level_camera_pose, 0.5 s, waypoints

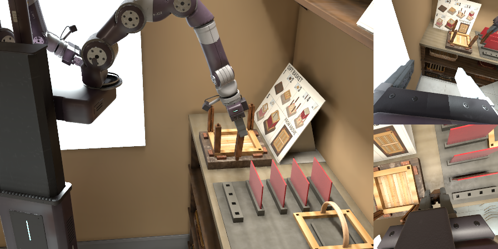R 197 728 1385, 35 94 3, 11 -1 -99, 21. L -367 592 1689, 82 54 18, 21 1 -98, 94. Base. Camera 1762, 0 45 89, 100 0 0
R549682596535594503511499401021 L408648672582554518521501402094 B500500500

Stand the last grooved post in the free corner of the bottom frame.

R559682610539592504511500401000
